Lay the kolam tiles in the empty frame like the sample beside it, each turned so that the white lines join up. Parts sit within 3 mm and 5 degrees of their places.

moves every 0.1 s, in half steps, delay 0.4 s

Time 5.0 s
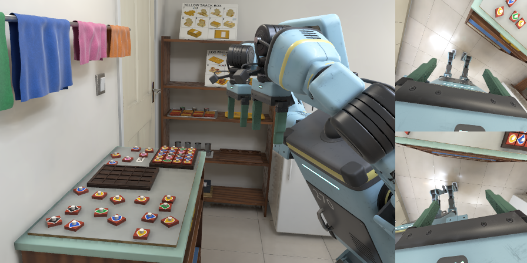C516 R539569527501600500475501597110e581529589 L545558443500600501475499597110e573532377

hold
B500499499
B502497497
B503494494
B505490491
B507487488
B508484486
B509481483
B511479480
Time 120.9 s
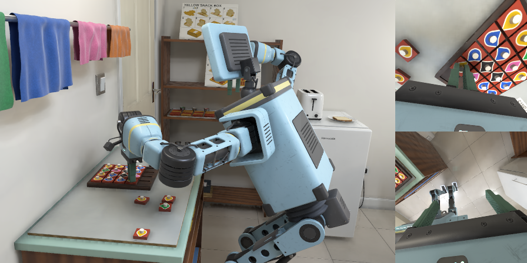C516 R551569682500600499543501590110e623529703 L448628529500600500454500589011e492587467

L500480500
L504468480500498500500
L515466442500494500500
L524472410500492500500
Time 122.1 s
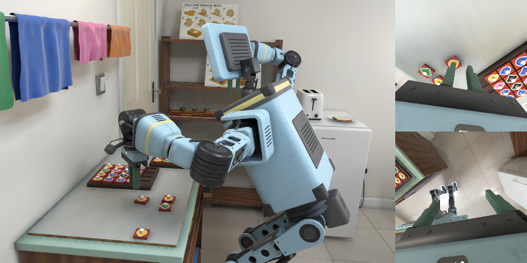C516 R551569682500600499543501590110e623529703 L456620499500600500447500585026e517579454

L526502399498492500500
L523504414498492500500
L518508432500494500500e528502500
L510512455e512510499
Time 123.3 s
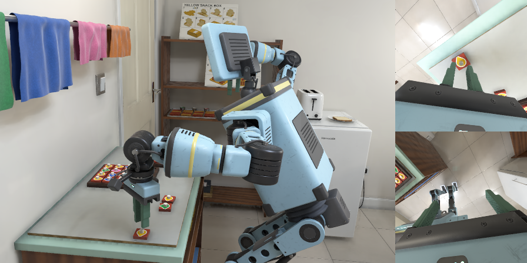C516 R551569682500600499543501590110e623529703 L469624451500600500437500578026e546577450

L498526500500498500496
L498528500
L500522500500500500493
L500514500
L500508500
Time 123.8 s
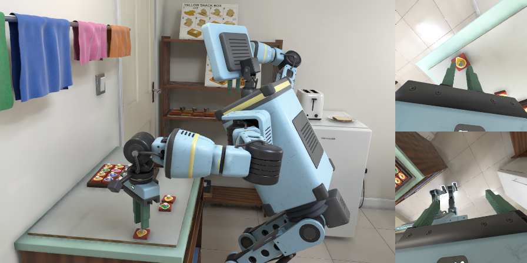C516 R551569682500600499543501590110e623529703 L469626451500600500437500578026e546577449

hold
hold
L500504500500500500482
hold
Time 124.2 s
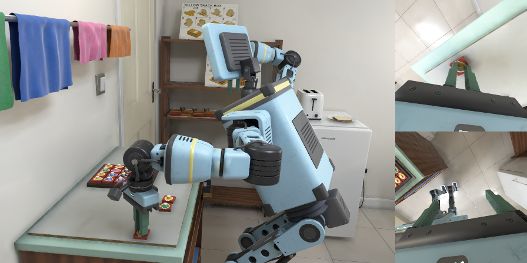C516 R551569682500600499543501590110e623529703 L469630451500600500436500577018e546577449

hold
hold
hold
hold
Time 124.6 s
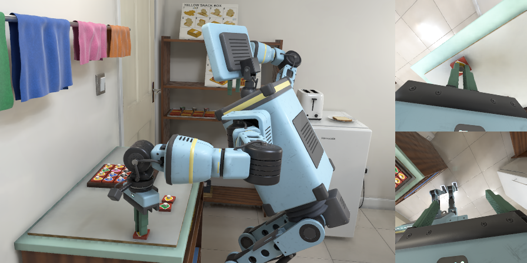C516 R551569682500600499543501590110e623529703 L469630451500600500436500577011e546577449

L500488500500502500500
L501470506500506500500
L499452532500520500500
L496446567500534500500e482504500
L492464597500542500500
L492486615500546500500
L492500621500548498500
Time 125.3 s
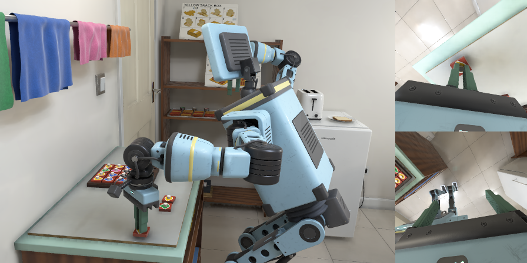C516 R551569682500600499543501590110e623529703 L469627451500600500438500578011e546576450

L492500623502548498500e436512505
L491500625502546500500e428516508
L491500625500546500500e415516515
L490500623500548500500
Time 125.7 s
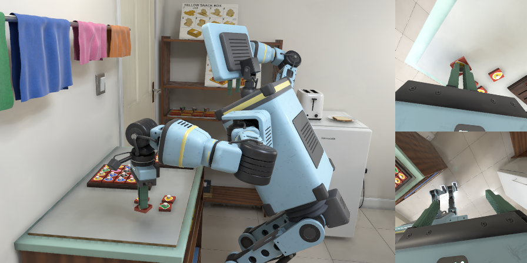C516 R551569682500600499543501590110e623529703 L467620471499600499464500593011e541577450

L490500623502548500500
L490500623502546500500
L490500623500546500500
L490500623500548500500
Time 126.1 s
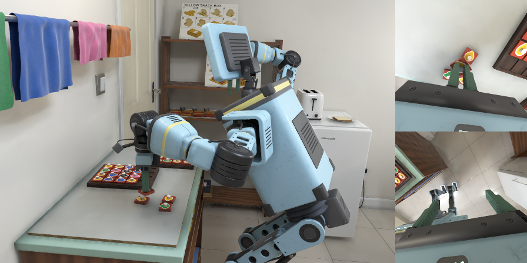C516 R551569682500600499543501590110e623529703 L465620498500600499500501600011e525579452

L490500621500546500500
L492500613500542500500e409510584
L493502603500538500500
L493506583502532502500
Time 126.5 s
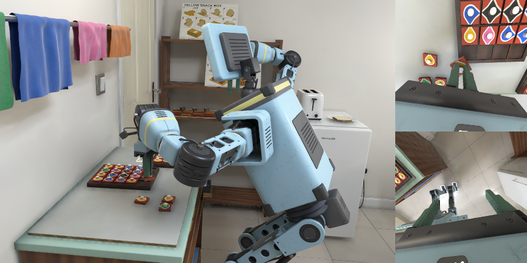C516 R551569682500600499543501590110e623529703 L463620526500600500536500593011e500583461

L495514563502526500500
L499518532502514500500
L499518510
L500512500500500500500
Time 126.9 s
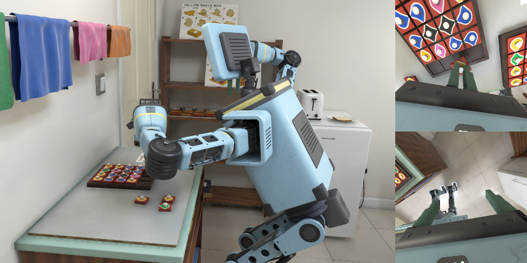C516 R551569682500600499543501590110e623529703 L461620551500600499564500577011e479586480

hold
hold
hold
L500504500500502500500
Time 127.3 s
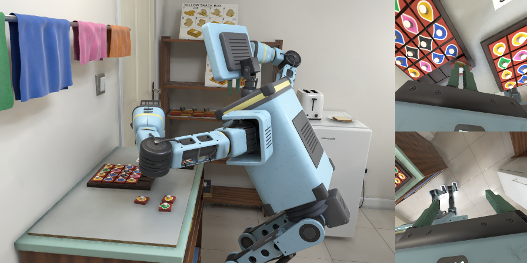C516 R551569682500600499543501590110e623529703 L460624560500600500573500568011e474589487

L500508500
L500512500
L500514500
L500514500
